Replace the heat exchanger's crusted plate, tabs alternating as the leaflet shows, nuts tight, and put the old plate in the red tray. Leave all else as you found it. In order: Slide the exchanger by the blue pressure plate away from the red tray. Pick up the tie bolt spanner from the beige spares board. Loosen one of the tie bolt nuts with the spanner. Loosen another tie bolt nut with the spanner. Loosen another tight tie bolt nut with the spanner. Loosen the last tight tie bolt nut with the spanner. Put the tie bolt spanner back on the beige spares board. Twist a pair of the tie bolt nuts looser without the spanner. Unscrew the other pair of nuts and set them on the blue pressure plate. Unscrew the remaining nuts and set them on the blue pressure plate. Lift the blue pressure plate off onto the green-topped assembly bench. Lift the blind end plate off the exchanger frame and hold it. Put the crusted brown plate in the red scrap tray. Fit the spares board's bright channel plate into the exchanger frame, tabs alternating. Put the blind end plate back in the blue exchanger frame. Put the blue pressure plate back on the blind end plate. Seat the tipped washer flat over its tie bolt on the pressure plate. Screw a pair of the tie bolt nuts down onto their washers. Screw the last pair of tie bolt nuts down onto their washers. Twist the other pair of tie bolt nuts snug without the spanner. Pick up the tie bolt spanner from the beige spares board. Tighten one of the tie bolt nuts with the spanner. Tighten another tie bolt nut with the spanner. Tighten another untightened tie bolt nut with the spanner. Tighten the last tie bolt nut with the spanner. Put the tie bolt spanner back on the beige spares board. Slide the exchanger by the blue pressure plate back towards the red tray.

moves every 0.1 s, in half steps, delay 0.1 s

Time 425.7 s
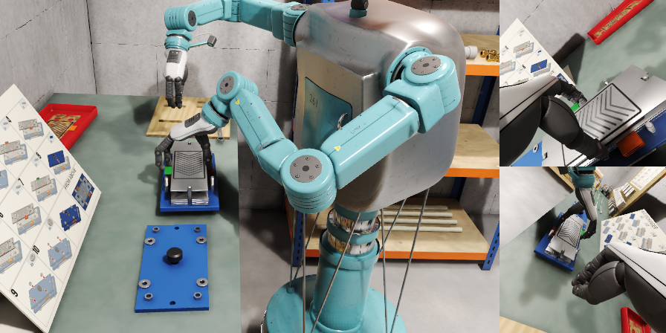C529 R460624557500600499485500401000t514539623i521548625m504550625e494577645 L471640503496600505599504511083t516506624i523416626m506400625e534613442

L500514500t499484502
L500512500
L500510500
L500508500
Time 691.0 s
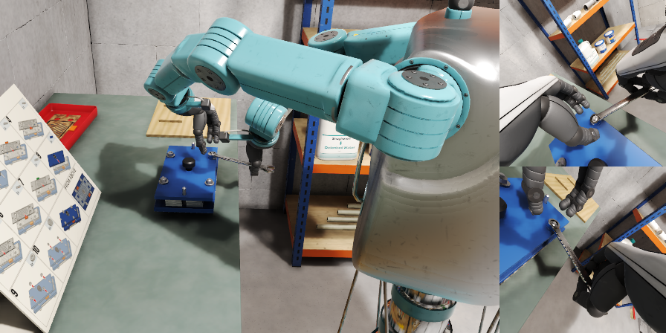C529 R511647509500600500500500600000t517541605i520552608m506544568e553581539 L484634519519598495465502406038t515480625i524427626m506427625e498561444

L504508507e513520515
hold
L500500500500500500500
hold
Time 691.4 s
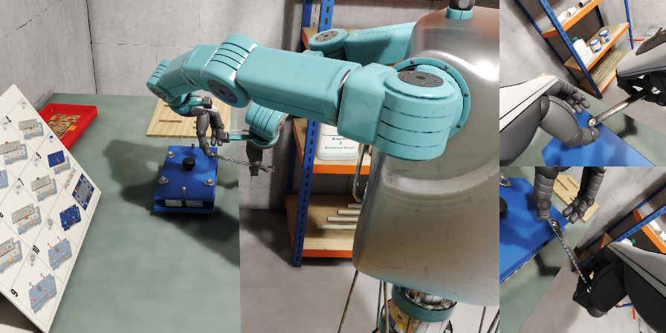C529 R511647509500600500500500600000t517541605i520552608m506544568e553581538 L485635519520598493465500406038t515480624i524427626m506427625e500563446

L499500499t500499500i500501500
R501500499 L499508499503500500500t500495500i500505500m500505500
R501498496500502500500 L501520499507502498500
R501496496 L503524497506504497500t500499500i499501500m501500500
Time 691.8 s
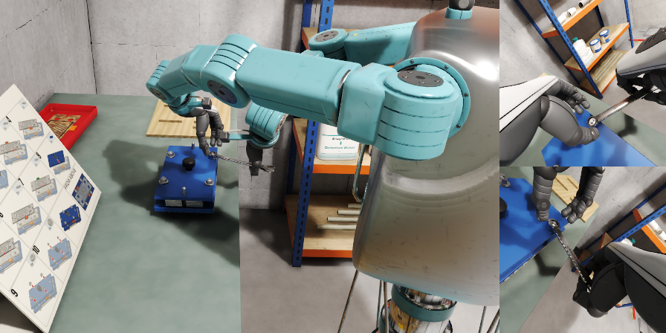C529 R511647509500600500500500600000t517541605i520552608m506544568e553581538 L485637519520598495464502407031t515477624i524430626m506430625e499565445

R500498497500502500500 L501522499t500491498i499505499m500503499
L501516501t499500500i500501500m501500500
Lt500493499i500504499m500504499
L500502500t501490498i500506499m500506499
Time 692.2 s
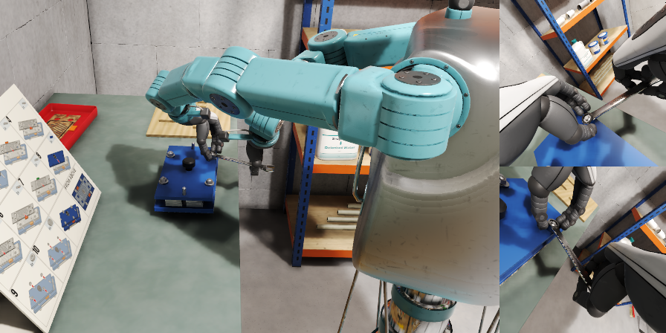C529 R511647508500600500501500600000t517541605i520552608m506544568e553581538 L485640519521598495463504407026t515473624i524433625m507432625e500569446

Lt500502500i500499500m500500501
Lt500505501
Lt499508502
Lt500500501i500502501m500502501
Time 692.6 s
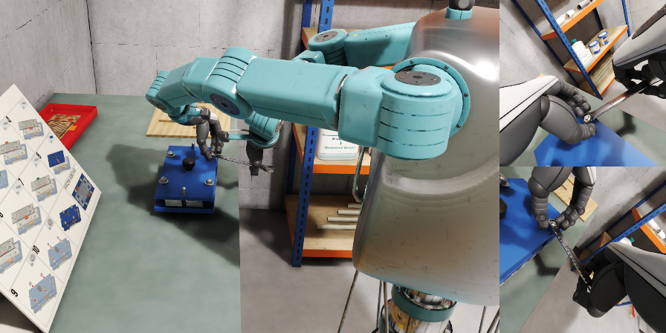C529 R511647508500600500501500600000t517541605i520552608m506544568e553581538 L485640519521598495463504407026t515474624i524432625m507433625e500569446

Lt500495500i500504500m500505500
Li500505500e497504492
Lt500494499m500503499
Lt501487497i499506499m499505498
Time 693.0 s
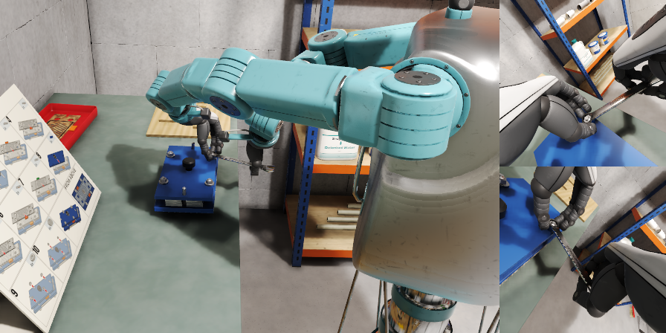C529 R511647508500600500501500600000t517541605i520552608m506544568e553581538 L485640519521598496463504407017t515469624i524437625m507437625e500569445

Lt501487496i499505498
Lt501489497
Lm500505499
Lt501492498m500504499
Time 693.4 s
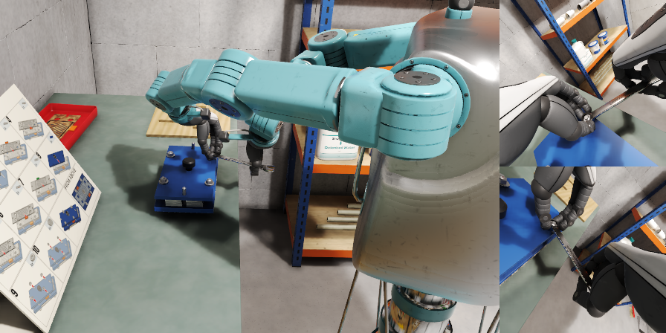C529 R511647508500600500501500600000t517541605i520552608m506544568e553581538 L485640519521598496463504407013t515467624i523438625m506438624e500569445

hold
L500500500t500492498
Lt500493498i500503500m500503499
Lt500494498
Lm500502499
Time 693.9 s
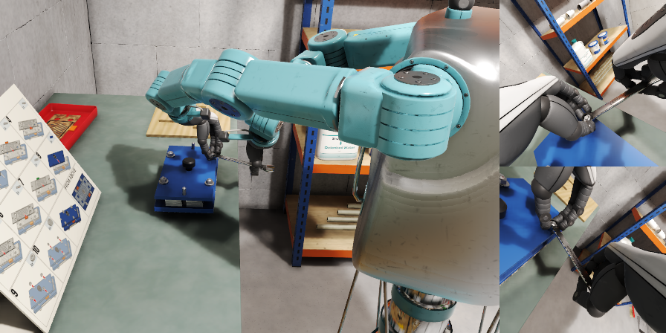C529 R511647508500600500501500600000t517541605i520552608m506544568e553581538 L485640519521598495463504407014t515467624i524438625m506438625e500569445

Lt500495499i499502500
Lt500497500i499501500m500501500
R500498500 L500498500
R500494500 L500496500t500498499i500501499m500501500e494502492
R500490500 L500492500t500499499
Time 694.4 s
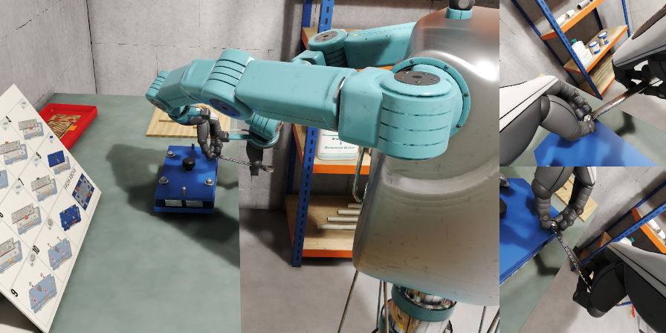C529 R511647508500600500501500600000t517541605i520552608m506544568e553581538 L485640519521598495463503407015t515468625i523438626m506438625e499569444

R500488500 L500488500i500500499m501500500
R500484500 L500484500
R501484501 L500482500t500496499i500502500m500502499
R500484500e496482502 L500482500t500492498i500504499m499504498
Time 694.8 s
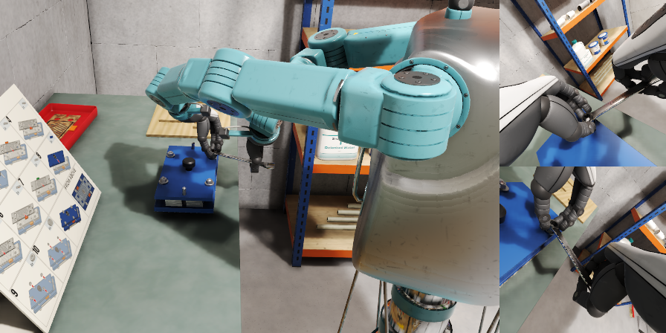C529 R511644508500600500501500600000t517541605i520552608m506544568e553579539 L485637519521598495463503407016t515468624i524437625m507437625e498567443

R500484500e494478500 L500484500t500493498e491494489
R500488500e494482500 L500488500t500494499m500503499
hold
Li499502500
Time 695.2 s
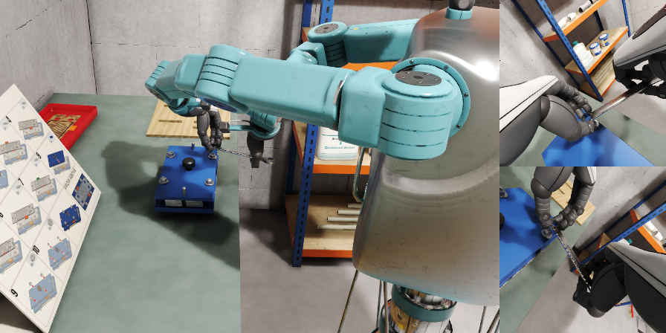C529 R511641508500600500501500600000t517541605i520552608m506544568e552576539 L485634519521598495463503407014t515467624i524438625m506438625e497566442

hold
Lt500495499
R500500503500498500500 L499502499501496499500t500498499i500501499m500501499
R503498514500484500500 L496502499504484498500m500501500
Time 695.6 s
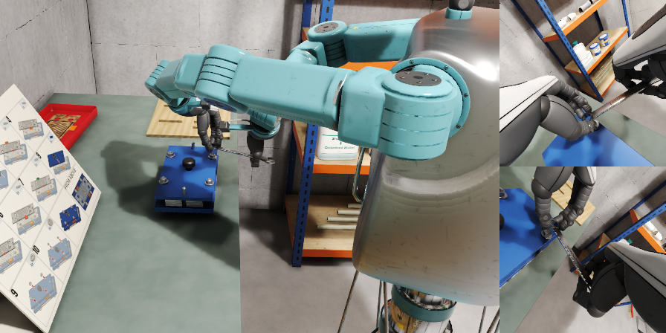C529 R511641508500600500501500600000t517541605i520552608m506544568e552576539 L485634519521598496463504407014t515467624i524438625m506438625e496566442

R508498527500472500500 L496500499506472497500i500501500e466482454
R508498532500466500500 L499498499506466497500
R507498534500464500500 L500498500503466497500t500495499i499503500m500503499e476480458
R505496535500464500500 L500498500501466499500t500494499i499504499
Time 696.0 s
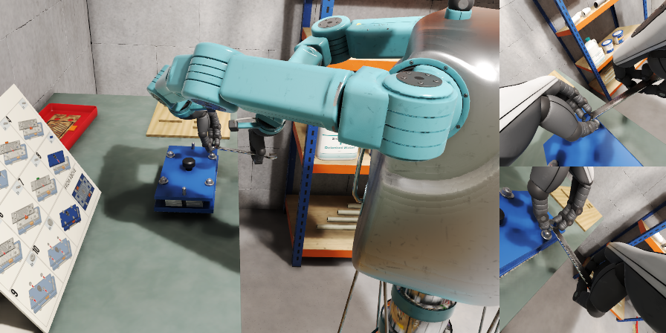C529 R512641513500600500482500598000t517541605i520552608m506544568e557573547 L485634519523597503482507402015t515467624i524437626m506438625e490562433

R504496534500466500500 L501500499500466497500m500504499
R501498534500466500500 L500500497500464497500t500495499i500503499m500503499
R498498534500464500500 L501500499500464497500t500497499i500502499m500502499
R498498534500464500500e535474536 L501500499501466499500t500498499i500501499m500501499
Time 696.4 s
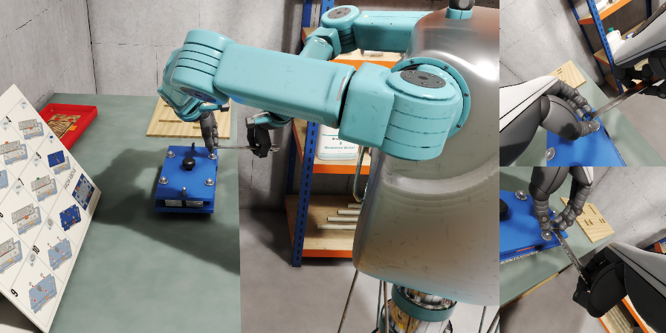C529 R513640521500600500458500591000t517541605i520552608m506544568e564569555 L485634519523597509508507401014t515467624i524438625m506438625e489554430

R497498533500466500500 L503500497500466500500i500501500
R493496534500466500500 L501498499499466499500t500498500
R491496533500466500500 L501500499500466497500t500496499m500502499
R492498526500474500500 L500500500501474499500t500495499i499502499
